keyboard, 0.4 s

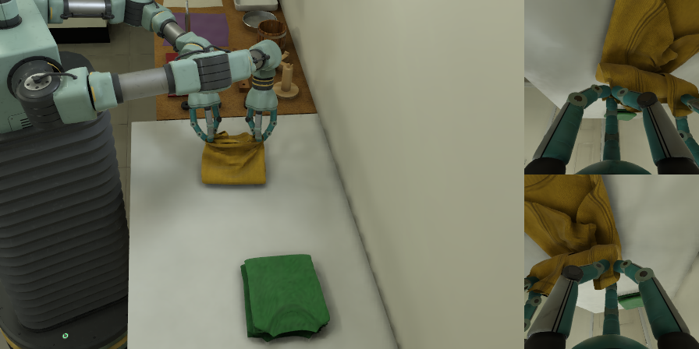R 64 1084 1236, 1 95 -30, 75 -21 -63, 3, tips 0 -12 147, 7 5 148, -7 4 147. L -84 1087 1227, 17 88 -44, 69 22 69, 2, tips 0 9 147, 8 -5 148, -8 -4 148. Base. Camera 1995, 5 71 70, 100 -6 0

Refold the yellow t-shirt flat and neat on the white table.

R> f20 w24 z10 L> a1 f19 w24 k2 z10
